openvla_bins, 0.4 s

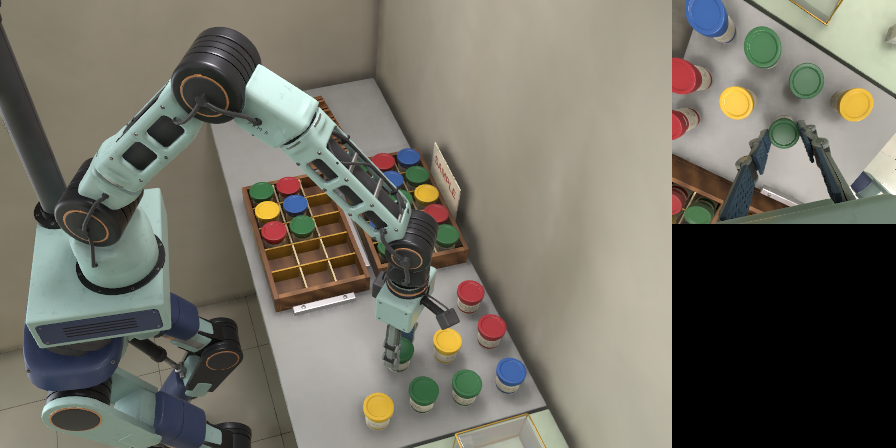R 108 207 1245, 0 65 76, -48 66 -57, 47. Base. Camera 1130, 0 -66 -75

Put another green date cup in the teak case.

126 97 102 128 128 128 80 128 128 128
